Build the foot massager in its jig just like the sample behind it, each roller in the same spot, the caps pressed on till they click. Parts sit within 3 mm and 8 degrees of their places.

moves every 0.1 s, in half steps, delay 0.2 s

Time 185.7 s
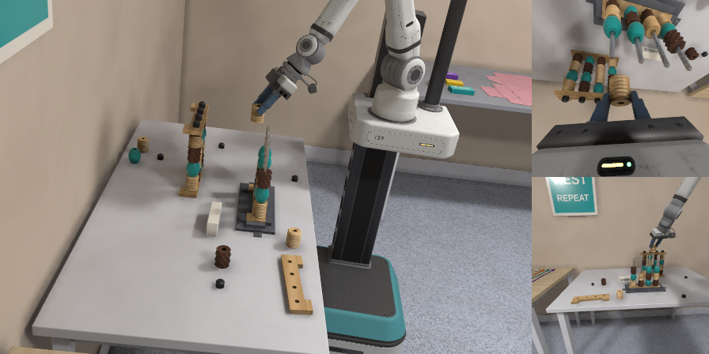C527 R510657648441579486526502403037e593537688

R532504435497524506500
R522528455498516502500
R510536479
R503530492500502500500
R502516498
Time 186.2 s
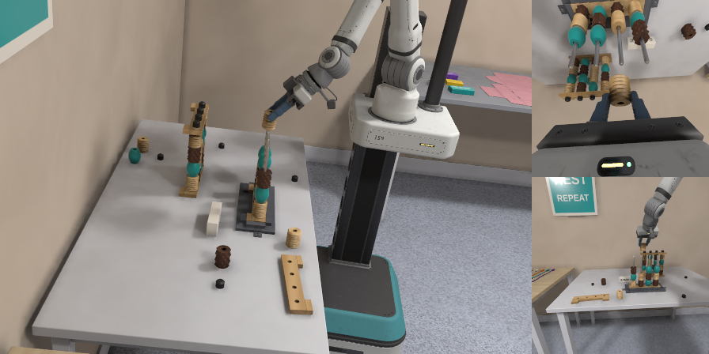C527 R518654631433574498503500400037e596540676

hold
hold
R500508502
R500516502
R500520502
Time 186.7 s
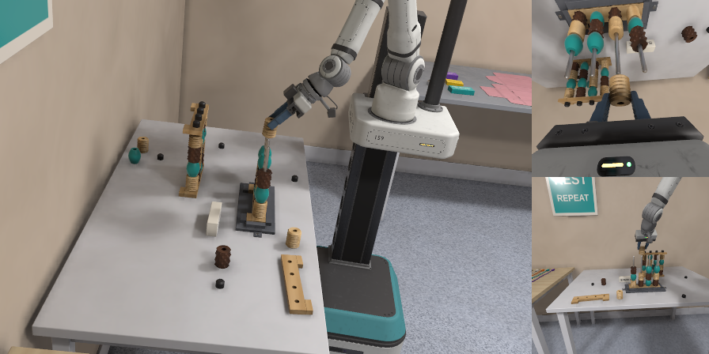C527 R518659629433574500501500400037e595542673

R500522500
R500534500
R500550500
R498566500500500502500
R498576500
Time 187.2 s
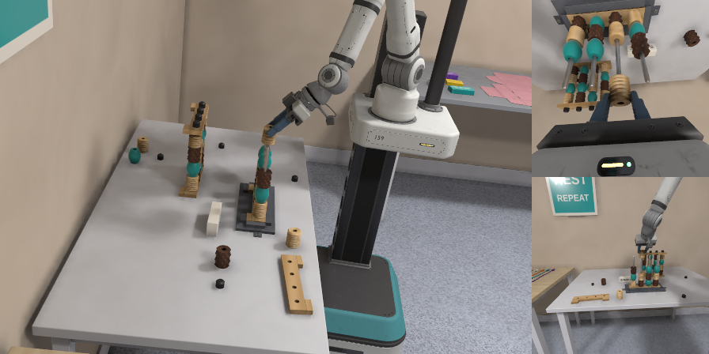C527 R519666629433574500501500400037e592544669

R500576502
R500564500
R502544500
R502528500
R500514500
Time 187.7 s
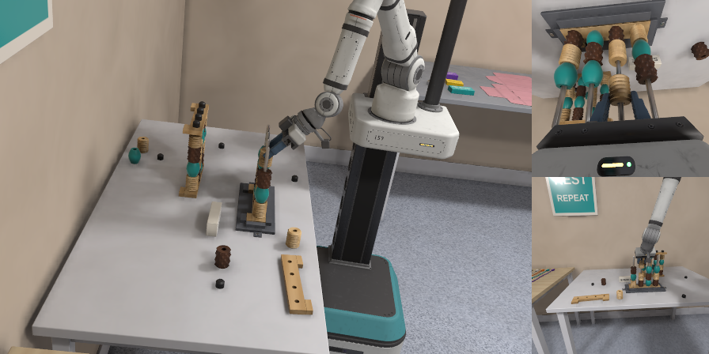C527 R518684629432574499501500400037e583555658

R500504500
hold
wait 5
R502498500500500500520
hold
hold
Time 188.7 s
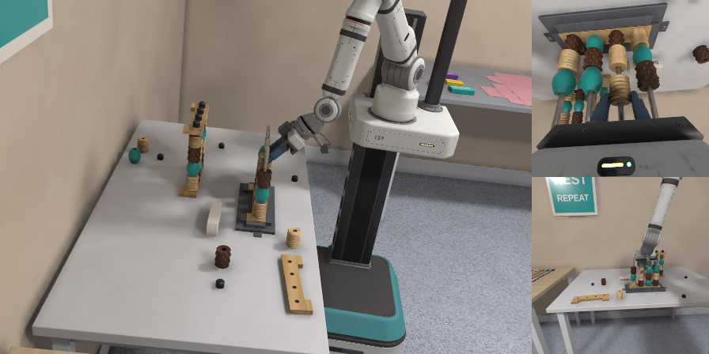C527 R518687629432574499501500400037e581557656

hold
hold
hold
R506496501
R520490502
R537484498
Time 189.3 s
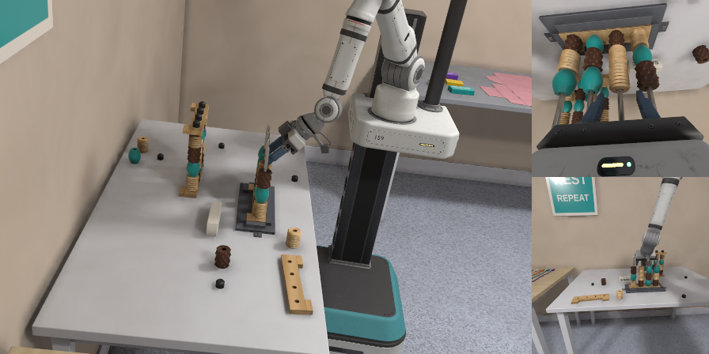C527 R518686629432574499501500400057e581557656

R550482495500502500500
R550492480
R543512461500502500500
R539532442500504498500
R535544427500504498500
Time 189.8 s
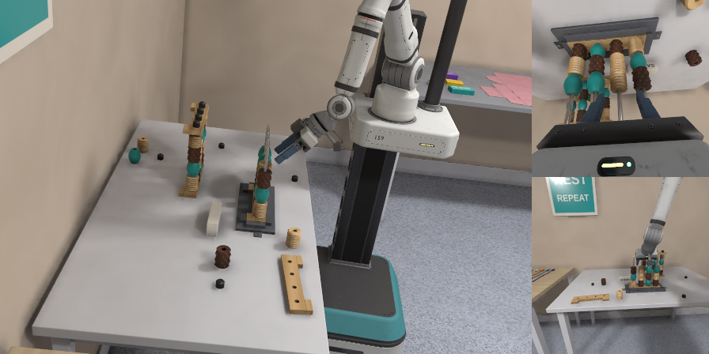C527 R528683627432574500500499400057e588554656

R534550421500504500500
R533552418500504500500
R532552420500504500500
R530550422
R526544432500502500500
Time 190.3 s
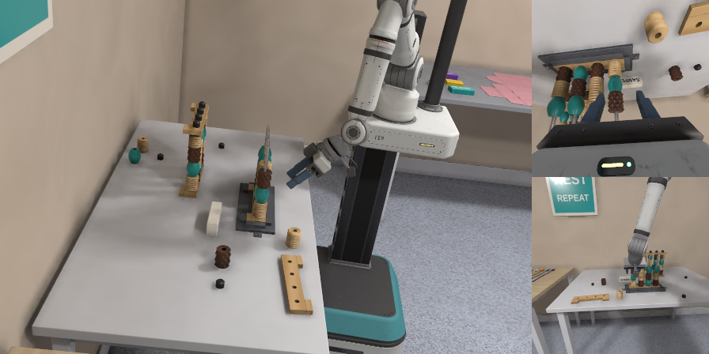C527 R537694609433574503496500400057e592565640

R522536443498504500500
R518528456
R513520470
R507512483
hold
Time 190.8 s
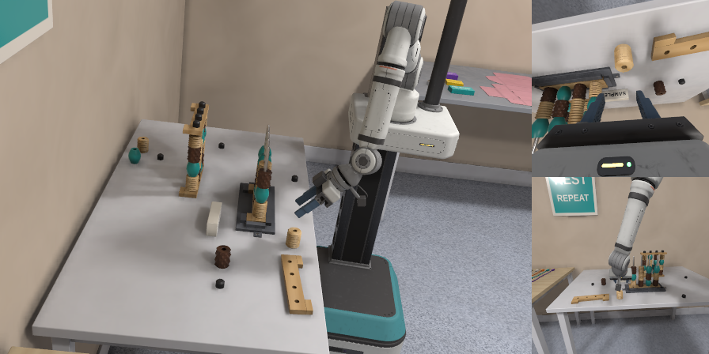C527 R544705592433574504493499400057e597578628

hold
hold
R498512500
R498528500
R496546501
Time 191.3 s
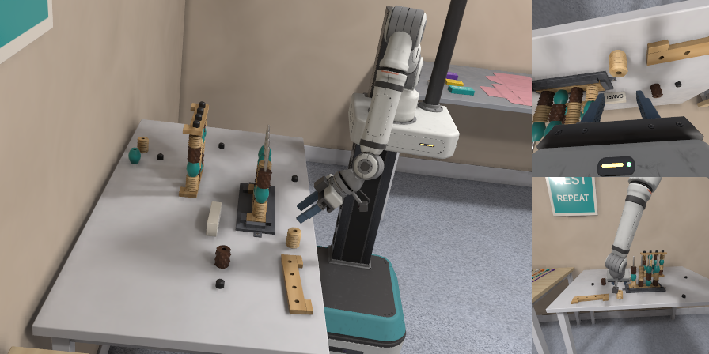C527 R545707590433574504493499400057e598580626

R494554501
R493556503
R494550501500500498500
R496536501
R498524502
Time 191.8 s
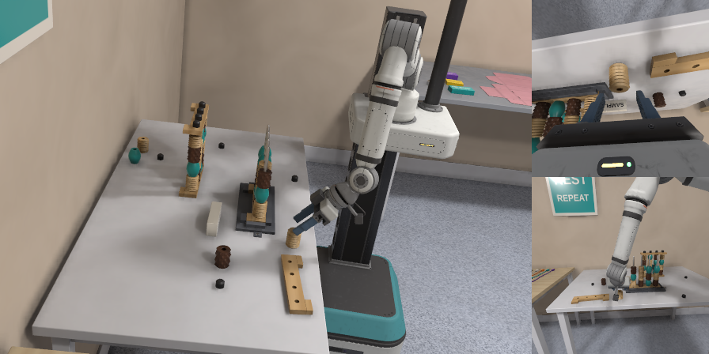C527 R544718590433574504493499400057e595590622

R500512502
R500504500
hold
hold
R500500500500500500460
R500500500500500500460
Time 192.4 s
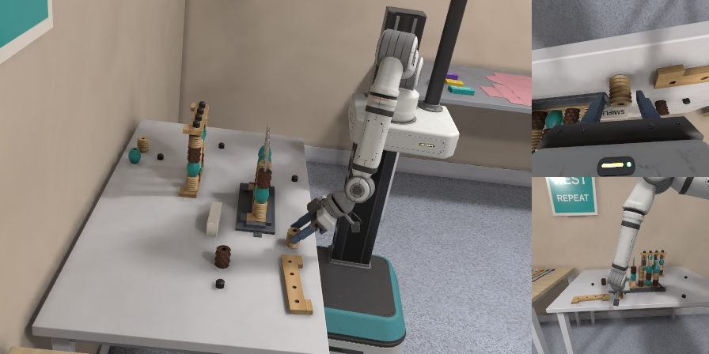C527 R543724590433574504493500400057e594594620

R500498500500500500460
R500498500500500500460
R500500500500500500462
hold
R500490500
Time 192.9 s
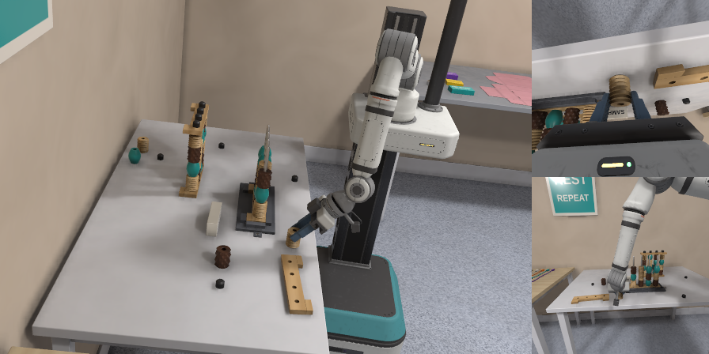C527 R543724590433574504493500400037e594594620

R500474500
R500448502
R499424504
R496410513
R492406533
R487408551502500500500
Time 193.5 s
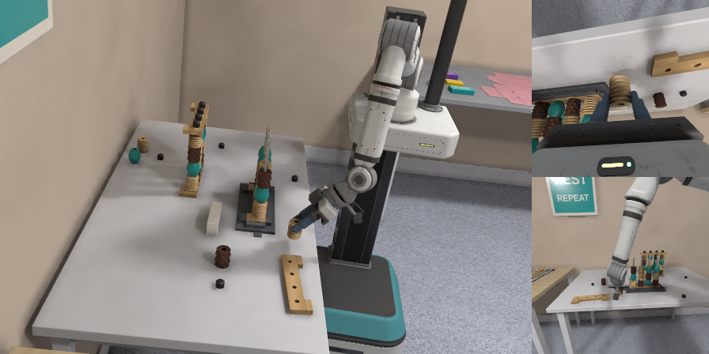C527 R543715590433575504493499400037e595586624

R483414562
R480420568502498498500
R479422571
R479424575
R481426576500498500500
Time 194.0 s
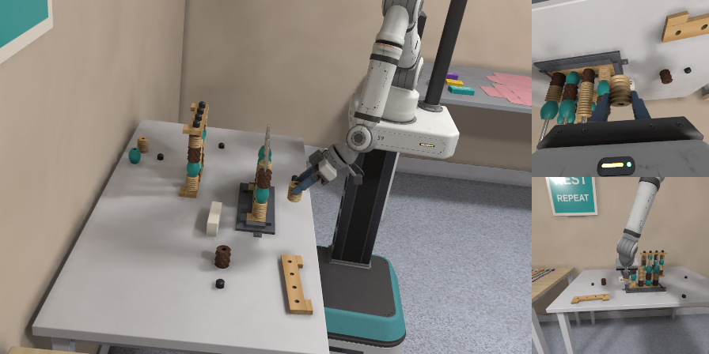C527 R540692603434575504495500400037e595565639

R479428575
R478428577500498500500
R478430579500498500500
R476432581500498500500
R470438580500498502500
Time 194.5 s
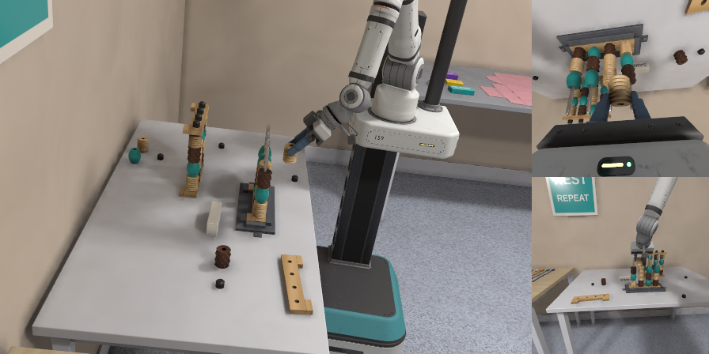C527 R534672623434575502497500400037e596547661

R463444583500498502500
R457452582500498502500
R454460579500498502500
R460480566
R469506549
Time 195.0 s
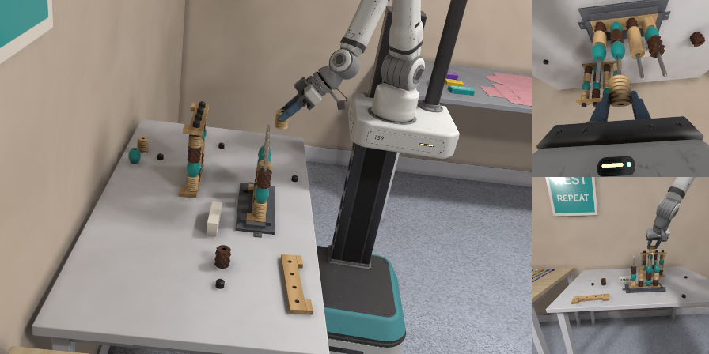C527 R525656644433575500499499400037e601536683

R481524529
R490528512
R497520504
R500510500
hold
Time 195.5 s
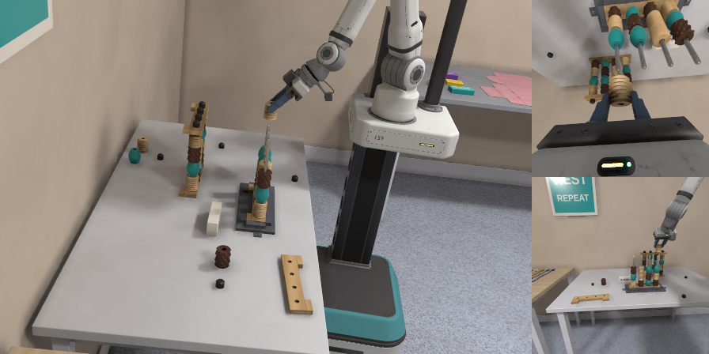C527 R518657656433574500500500400037e598536687

hold
hold
R500508500
R500516500
R500522500
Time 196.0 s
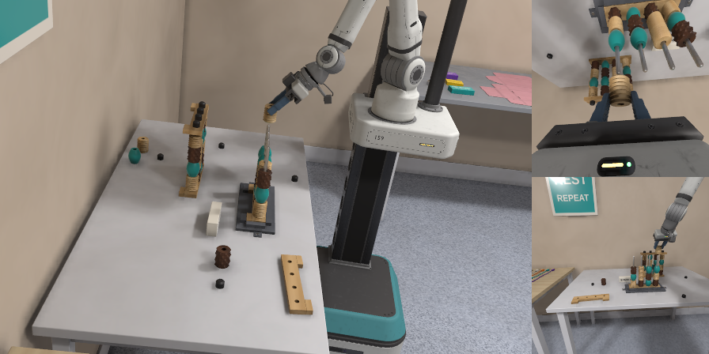C527 R518659656433574500499500400037e597537687

R500526500
R502540500
R500554500
R500562500
R500562500
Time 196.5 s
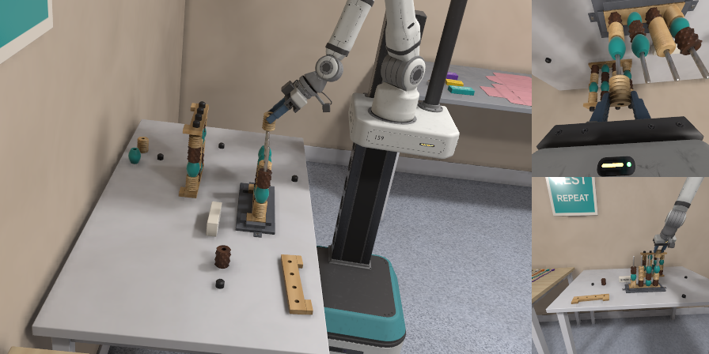C527 R518666656433574500499500400037e591539682

R500550500
R500534500
R502516500
hold
hold
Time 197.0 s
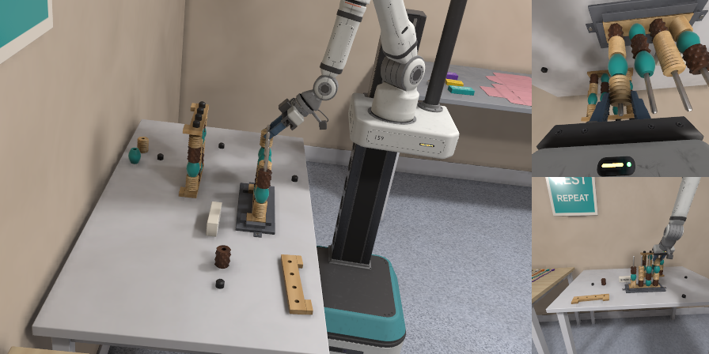C527 R518680656433574500499500400037e580548674

hold
R500500502500498500520
hold
hold
hold
hold
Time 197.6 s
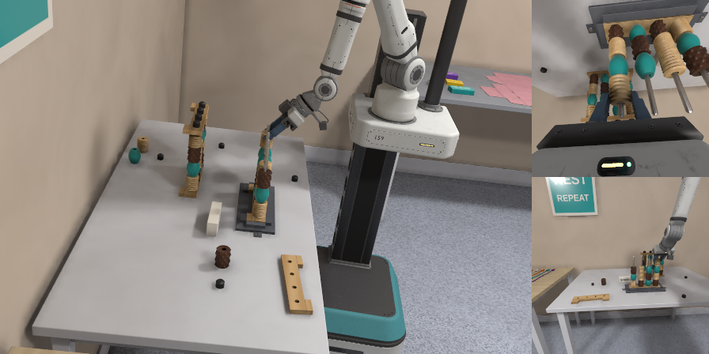C527 R518680656433574499500499400043e580548674

hold
R502498498
R516492499
R535482500
R548468504
R549458509
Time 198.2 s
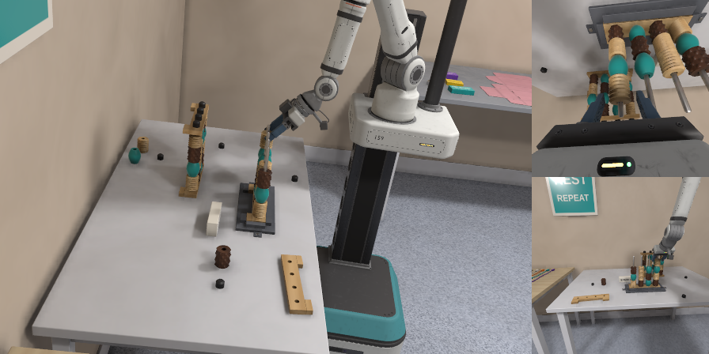C527 R520680656433574499500500400057e581547674

R517448517496496501500
R477442524493492503500
R437444536493490503500
R413452542493488503500
R403466546495490503500
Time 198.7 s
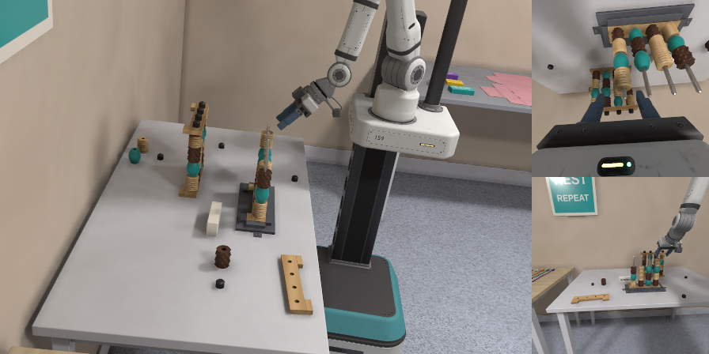C527 R526668659432573496503497400057e593539683

R398478547497492504500
R396488549497492504500
R396492549497492504500
R398494549499492504500
R396494547499492504500
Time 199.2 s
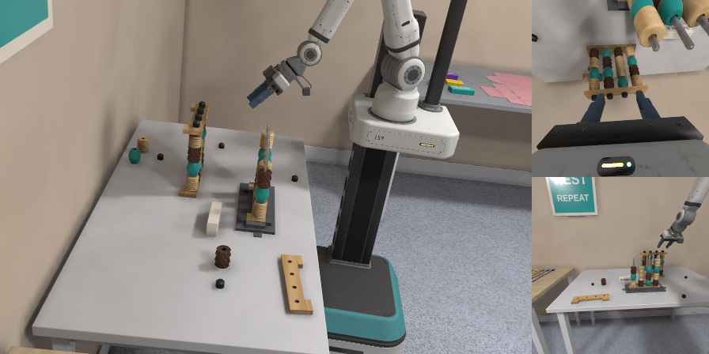C527 R501660671431571487512493401057e587539695

R396498547499492504500
R396502549501494504500
R398506549501494504500
R398510549501492504500
R400518547503492505500
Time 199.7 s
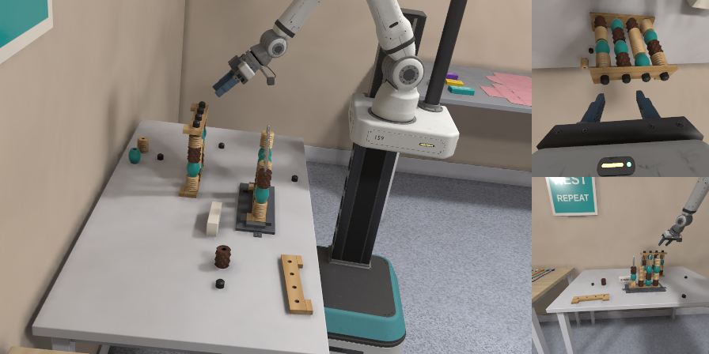C527 R473659684430569482519493402057e571546702

R402526548504494503500
R407538545502492500500
R411548545502492500500
R417562544504492499500
R422570541504492499500
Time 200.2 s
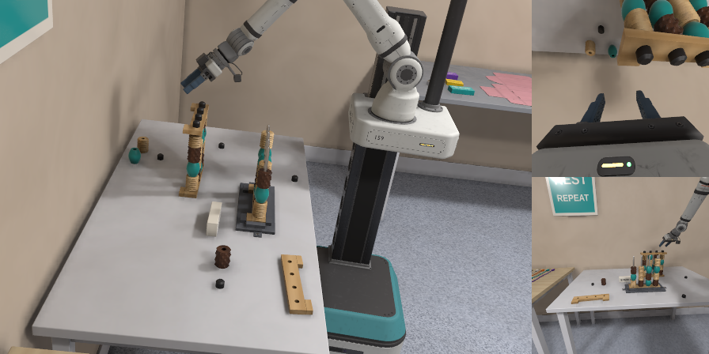C527 R447665697430568478526496403057e554559709

R429578534505490497500
R438584532503490496500
R442590528505490497500
R449592526505490497500
R456584521505492497500
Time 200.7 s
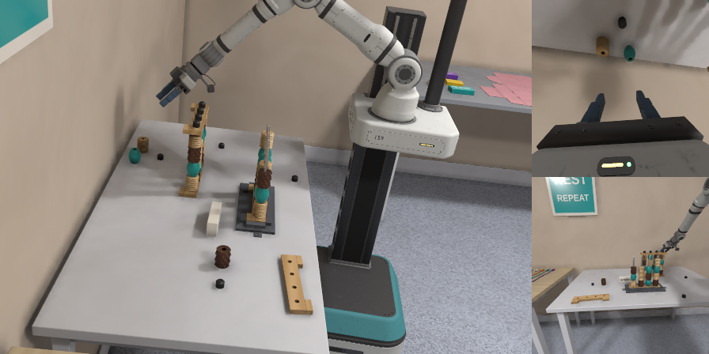C527 R428684708434571476533498406057e537582716

R465572514503494496500
R476552510502494498500
R484536507502496498500
R491518505
hold
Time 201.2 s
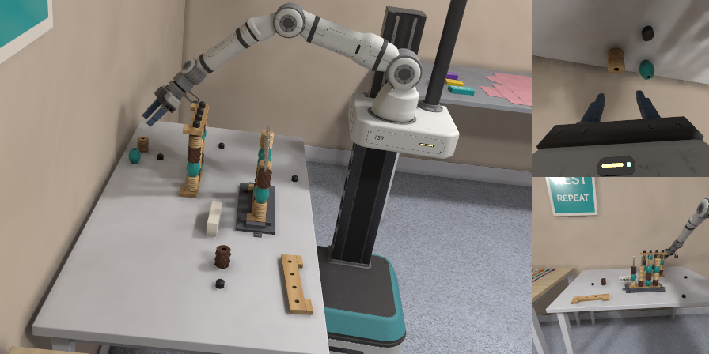C527 R417705714438574473540500408057e528606720

hold
hold
R498512498
R496528497
R494546497
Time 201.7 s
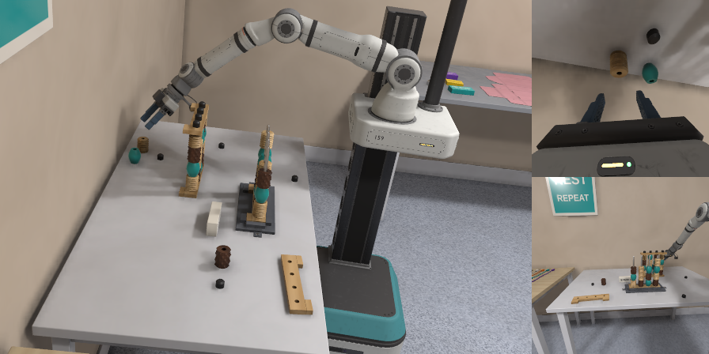C527 R416707715439574474540501408057e528610721

R492554497
R494556497
R494550497
R496536497
R498524498
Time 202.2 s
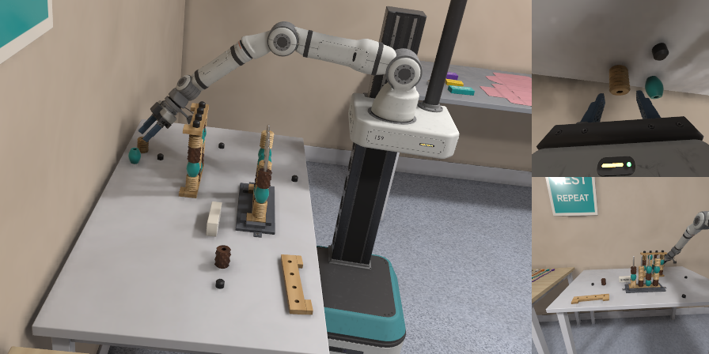C527 R414720714439574474540501408057e526620720

R498512500
hold
hold
hold
R500498500500500500460
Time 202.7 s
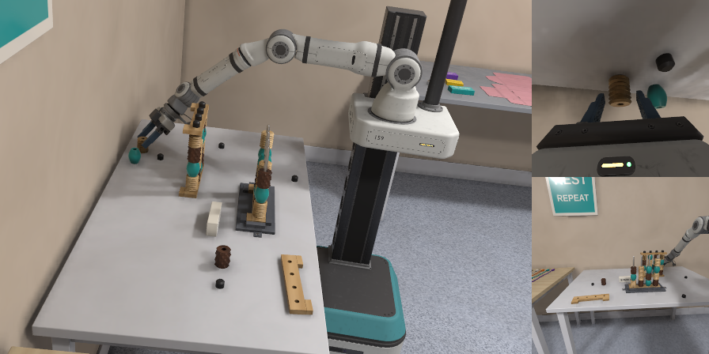C527 R414724713438574474540501408057e525627720

R500500500498500500460
R500500500500498500460
R502500500500500500460
R500498500500500500460
hold
R500490500
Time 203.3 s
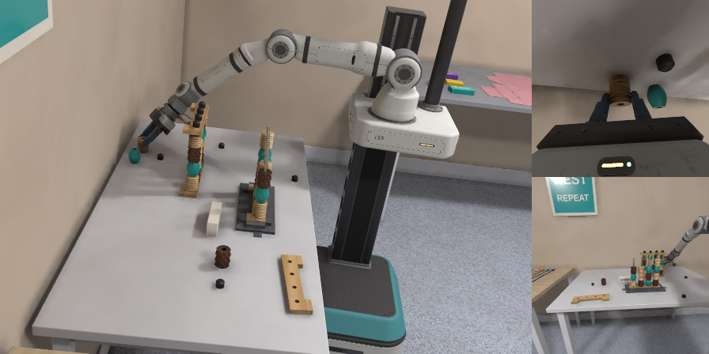C527 R414724713439574473540500408038e525627720

R500472500
R500444500
R502420498
R507402495500500502500
R516394489
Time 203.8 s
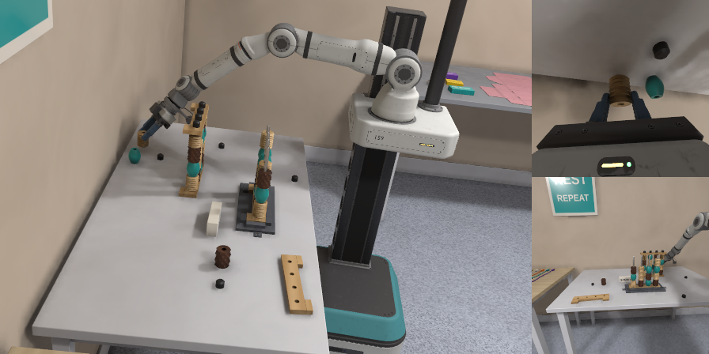C527 R414716713438574473540500408038e526622720

R526394480502502502500
R537396472501502504500
R545402463501502506500
R548406460499502508500
R547412451499502508500
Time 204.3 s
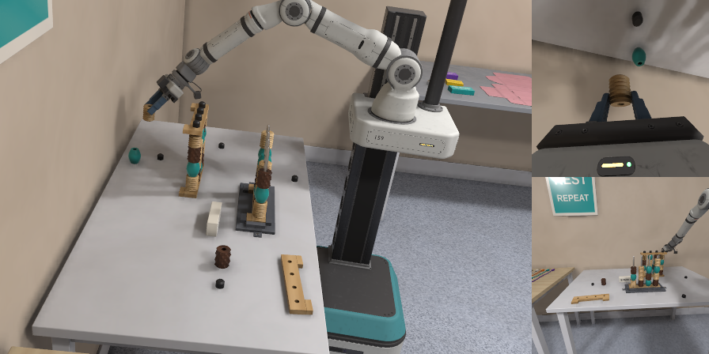C527 R420689709436572474539502408038e532595718

R547416443496502510500
R548424435496502510500
R549434429494504509500
R552446426495506507500
R551456428495508507500
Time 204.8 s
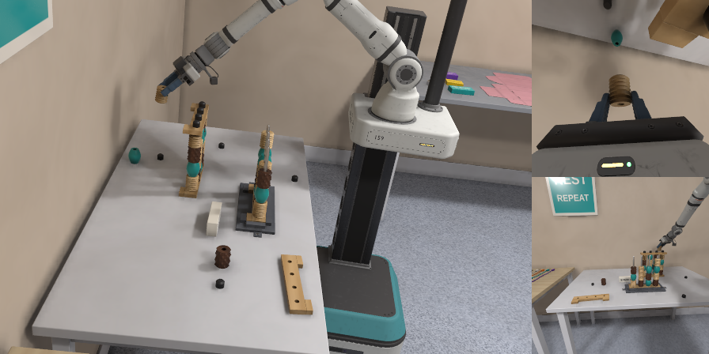C527 R433667694429566474537503407038e544571710

R553466430495508505500
R555472432495508503500
R557476433496508501500
R560480435496508499500
R561482440498508498500
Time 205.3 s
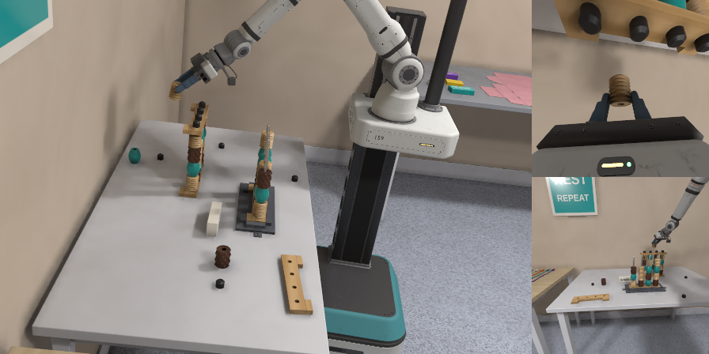C527 R447657675424561477530501405038e556558700

R561486442498508498500
R565488440498508498500
R570490439499508496500
R576490436499508494500
R583492433499508494500
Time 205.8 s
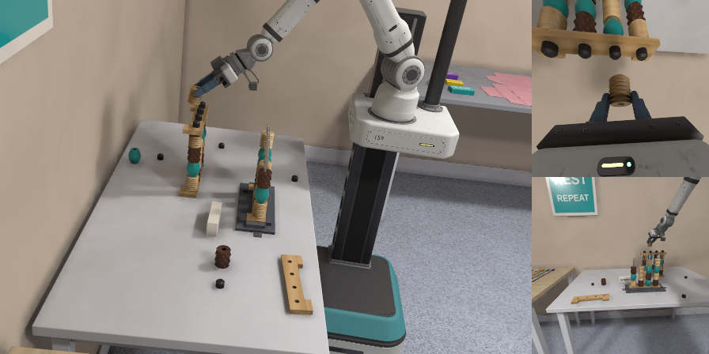C527 R462653661424562481524499403038e568550691

R585494432499510494500
R587494432501510494500
R587494432501510492500
R589494432501510492500
R589492432501512492500
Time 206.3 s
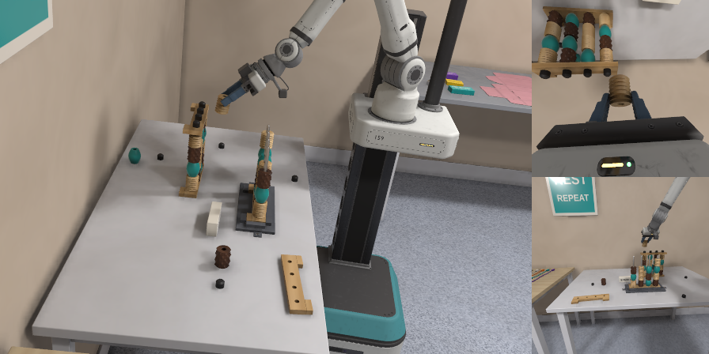C527 R485651641426566487515498401038e581544683

R587490432501512492500
R585494432502512490500
R583502433502510488500
R571520443504510490500
R550538460503508494500
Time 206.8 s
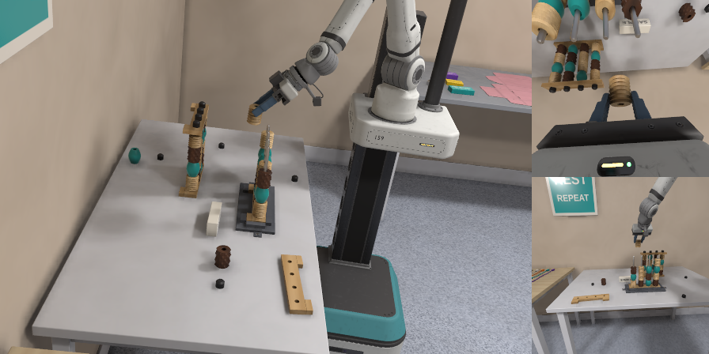C527 R508649623430571496504498400038e593541675

R528546477501504496500
R512540492
R504524499
R500510502
hold
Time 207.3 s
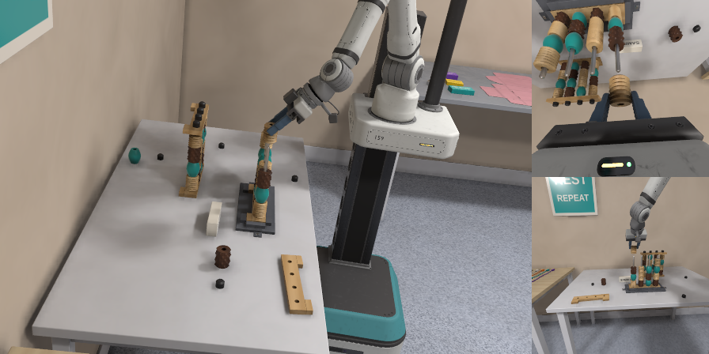C527 R518658615433574500500500400038e594545666

hold
hold
R500508500
R500518500
R500522500
R500526500
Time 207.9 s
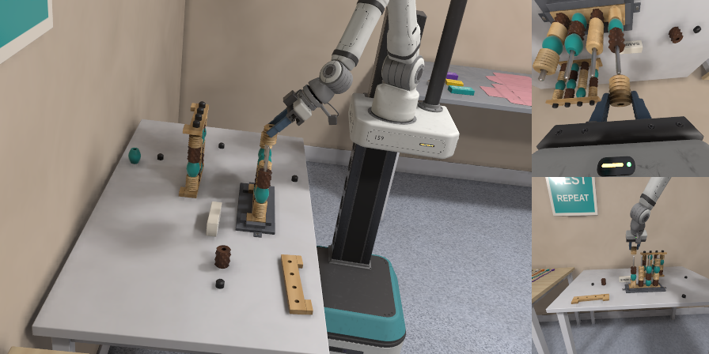C527 R518660615433574500500500400038e593546665

R500540500
R500554500
R500564500
R500562500
R500548500
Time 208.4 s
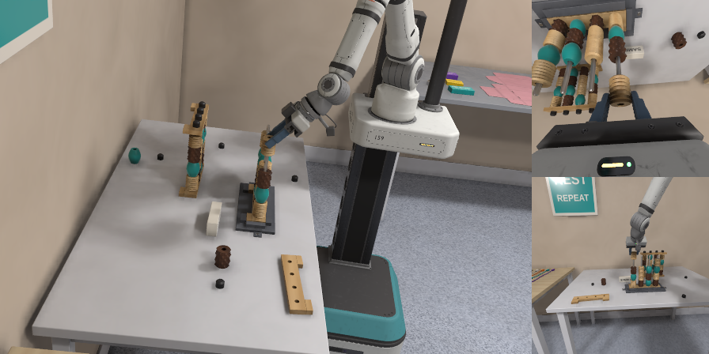C527 R518669615433574500500500400038e589550660

R500532500
R502516500
hold
hold
hold
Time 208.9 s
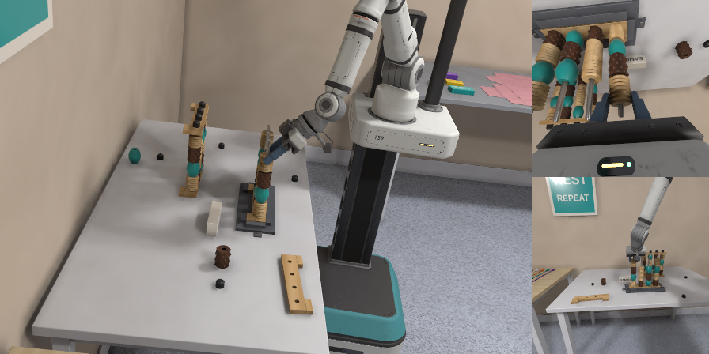C527 R518680615433574500500500400038e585557654

R500500500500500500519
hold
hold
hold
hold
hold
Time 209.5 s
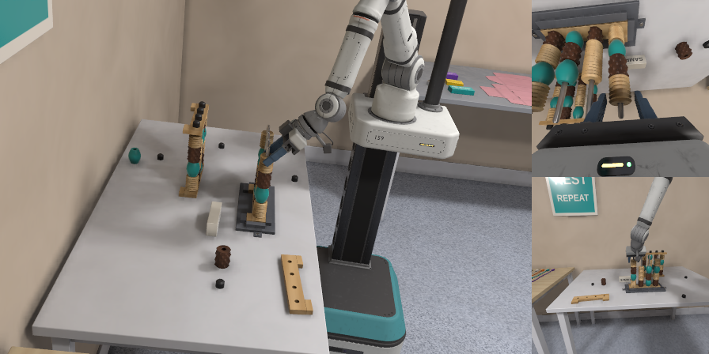C527 R518681615433574500500500400054e585557654

R508494501
R522488502
R539482497
R551478489
R549484466500498502500
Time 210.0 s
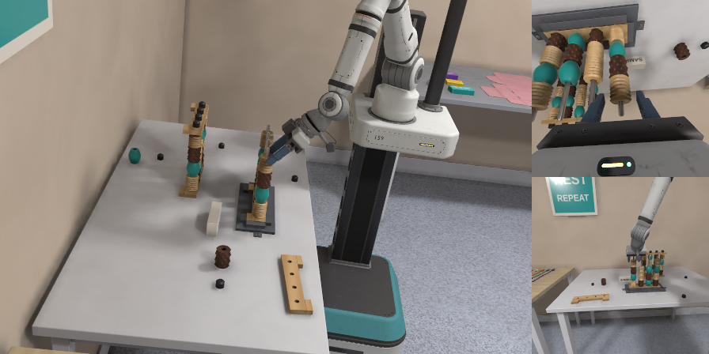C527 R521679615433574500500499400057e587555654

R537500438498496500500
R512522419
R482540418498496498500
R457554432498494498500
R436562450498494498500
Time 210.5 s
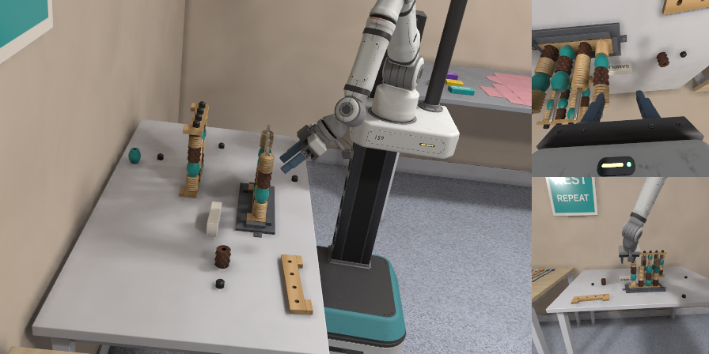C527 R529679601433574498502499400057e593556649

R429562453500496498500
R431556441
R440548426502498500500
R446542417
R448538414500496502500
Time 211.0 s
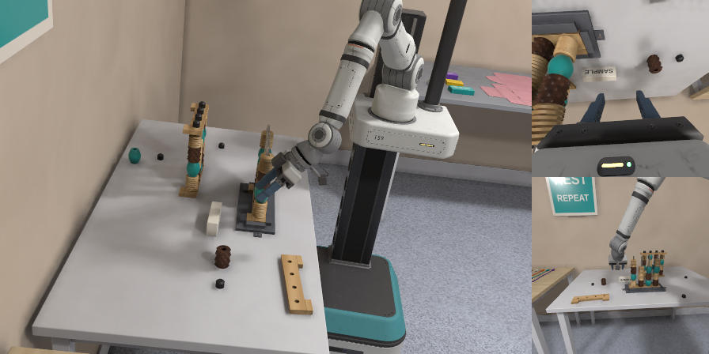C527 R513694586434575496505499400057e582574638

R450536414
R457534423500496502500
R463528435
R472520450500498502500
R480512466
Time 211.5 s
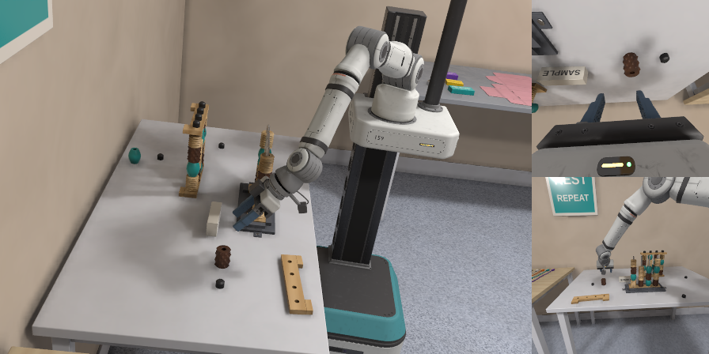C527 R501704565434575495507500400057e576597628

R489506482
R495502493
R498500498
hold
hold
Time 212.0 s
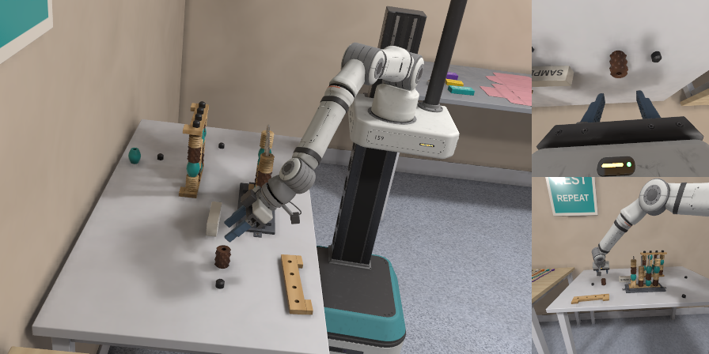C527 R497707559433574495508500400057e575607625

R498512502500500502500
R496526501
R494546499
R492554499
R494556501
R494548501
